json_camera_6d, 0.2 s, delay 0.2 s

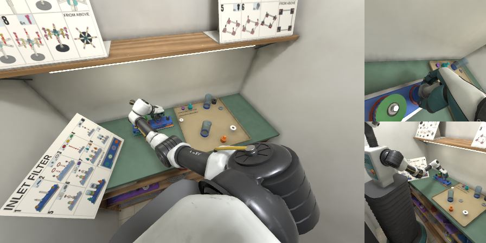R -174 -26 854, 0 64 76, 51 -66 55, 31, tips 15 24 125, 24 70 125, 6 69 125, -10 40 66, -21 39 60. Base. Head -38 50. Camera 720, 0 -64 -77
{"arm": {"position": [-0.174, -0.026, 0.854], "rotation": [-0.861, -0.389, 0.328, 0.509, -0.659, 0.554], "gripper": 0.031, "thumb": [0.015, 0.024, 0.125], "index": [0.024, 0.070, 0.125], "middle": [0.006, 0.069, 0.125], "ring": [-0.010, 0.040, 0.066], "little": [-0.021, 0.039, 0.060]}, "base": [0.000, 0.000, 0.000], "head": [-0.664, 0.872]}

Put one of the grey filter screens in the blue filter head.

{"arm": {"position": [-0.174, -0.058, 0.816], "rotation": [-0.861, -0.389, 0.328, 0.509, -0.659, 0.554], "gripper": 0.030, "thumb": [0.015, 0.025, 0.124], "index": [0.024, 0.069, 0.125], "middle": [0.006, 0.069, 0.125], "ring": [-0.010, 0.040, 0.066], "little": [-0.021, 0.039, 0.060]}, "base": [0.000, 0.000, 0.000], "head": [-0.664, 0.872]}
